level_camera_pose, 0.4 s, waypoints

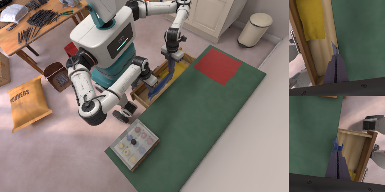R -36 795 442, 14 99 0, -72 10 69, 2. L 96 796 580, 1 99 -14, 71 -11 -70, 2. Base. Camera 1702, -9 89 45, 100 10 0
R491699360514599500428510569002 L524699395501599486571489430002 B500500500

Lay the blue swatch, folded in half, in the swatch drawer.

R491726360516599498428513568003 L525726394503599484571486431003
